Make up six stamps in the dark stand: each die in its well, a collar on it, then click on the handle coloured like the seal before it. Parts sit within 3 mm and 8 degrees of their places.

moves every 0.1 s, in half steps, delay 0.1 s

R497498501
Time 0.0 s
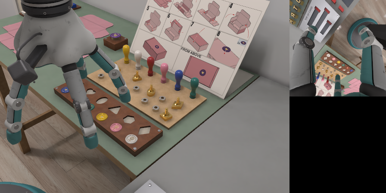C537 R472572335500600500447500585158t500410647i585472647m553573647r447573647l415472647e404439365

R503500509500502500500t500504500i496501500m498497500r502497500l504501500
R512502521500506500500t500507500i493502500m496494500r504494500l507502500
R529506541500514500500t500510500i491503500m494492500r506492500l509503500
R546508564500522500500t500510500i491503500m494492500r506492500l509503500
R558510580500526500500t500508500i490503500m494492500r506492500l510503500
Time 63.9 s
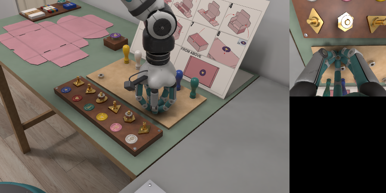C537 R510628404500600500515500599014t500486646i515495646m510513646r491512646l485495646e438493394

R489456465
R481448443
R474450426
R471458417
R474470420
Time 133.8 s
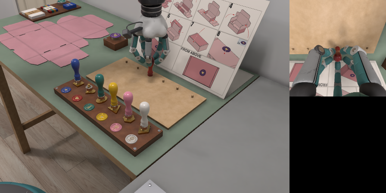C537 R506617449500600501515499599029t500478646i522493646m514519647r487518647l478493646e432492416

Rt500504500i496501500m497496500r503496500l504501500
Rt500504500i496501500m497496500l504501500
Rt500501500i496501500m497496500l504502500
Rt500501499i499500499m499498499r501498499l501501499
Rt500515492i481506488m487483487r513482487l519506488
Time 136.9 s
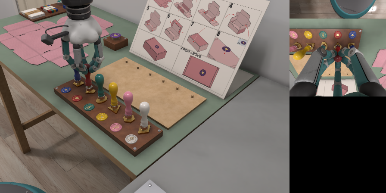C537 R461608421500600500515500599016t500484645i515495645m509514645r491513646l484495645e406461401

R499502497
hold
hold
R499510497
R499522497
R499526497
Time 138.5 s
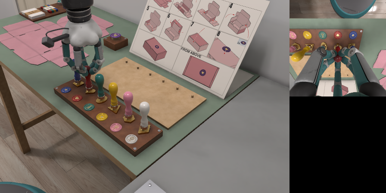C537 R461609421500600500515500599016t500484645i515495645m509514645r491513645l484496645e407462401

hold
R498494499
R498492499
hold
hold
hold
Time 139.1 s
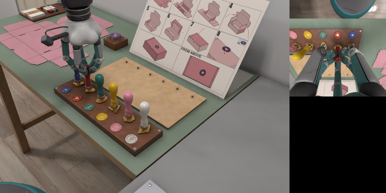C537 R461608421500600500515500599016t500484645i515495645m509514645r491513645l484496645e406462401

hold
R499498497
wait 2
Rt500531476i461513462m475465460r525465460l540512462
R501500498t500516490i478507485m486480484r514480484l523507485
R501504498t500499500i499500500m500499500r500499500l501500500
Ri501500500m500501500r500501500l500500499
Rl500500499
Rt500500499m500500499r500500499l500500499
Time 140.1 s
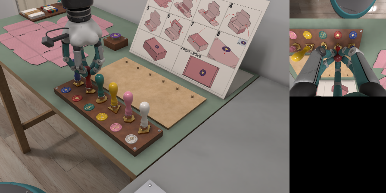C537 R461609421500600500515500599021t500481646i518494646m510515646r489515646l482495646e407462401

R498496499t500499499i500500499m500500499r500500499
R498490499t500497499i503499499m502502499r498502499l497499499
R499478497t500499499i501500499m501501499r499501499l499500499
R502452501t500496500i505499500m504504500r497505500l496499500
R504426506t500492501i508498501m506507501r495507501l492497501
R511406512t500488502i511496502m507509501r493510501l489496502
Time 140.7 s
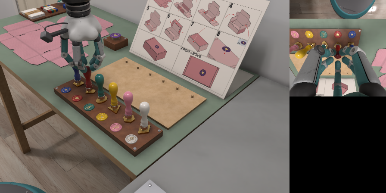C537 R461604421500600500515500599026t500479644i520493645m512517645r488517645l480494645e403460400

R515402513t500487501i513496501m508510501r492510501l488495501
R513420511t500487501i513496501m508510501r492510501l488495501
R508448507t500488501i512496501m508510501r492510501l488496501
R503476503t500488500i512496500m507510500r493510500l488496500
R500492500t500489500i511496500m507510500r493510500l488496500
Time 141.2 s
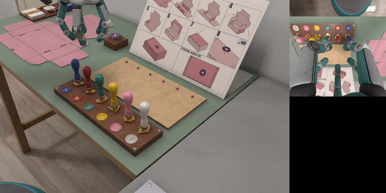C537 R464583424500600500515500599063t500460647i537488646m523531647r477531647l463488647e392454396

Rt500489500i511496500m507510500r493510500l488496500
Rt500489500i511496500m507510500r493510500l489496500
Rt500489500i512497500m507510500r493510500l489496500
Rt500489500i512497500m507510500r493510500l489496500
Rt500489500i512497500m507509500r493509500l489497500
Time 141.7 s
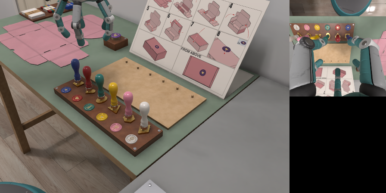C537 R464582425500600500515500599098t500442647i554482647m533546647r467546647l446482647e391454396

Rt500489500i511496500m507509500r493509500l489497500
Rt500489500i511496500m507509500r493509500l489497500
Rt500489500i511496500m507510500r493509500l489496500
Rt500488500i511496500m507510500r493509500l489496500
Rt500489500i511497500m506509500r493509500l489496500
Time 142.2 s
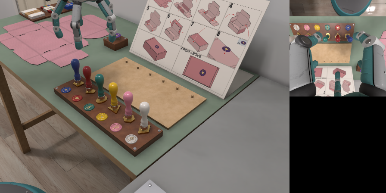C537 R464582425500600500515500599134t500424647i571477647m544560647r456560647l429477647e391454396

Rt500492500i510497499m506509499r494509499l489497499
Rt500494500i507498500
Rr498504500l496499500
Rm501501500r499502500
hold
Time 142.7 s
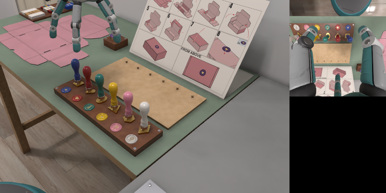C537 R464582425500600500515500599158t500410647i586472647m553572646r448572646l415473646e391454396

hold
hold
hold
hold
hold
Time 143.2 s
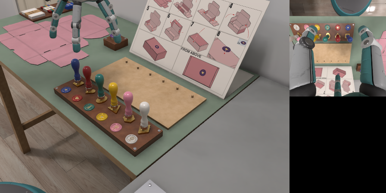C537 R464582425500600500515500599158t500410647i586472647m553573646r447573647l414472647e391454396

hold
hold
hold
hold
hold
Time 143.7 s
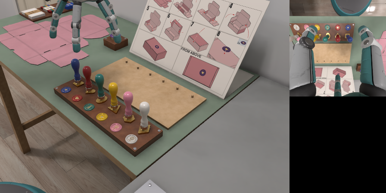C537 R464582425500600500515500599158t500410647i586472647m553573646r447573647l414472647e391454396

done
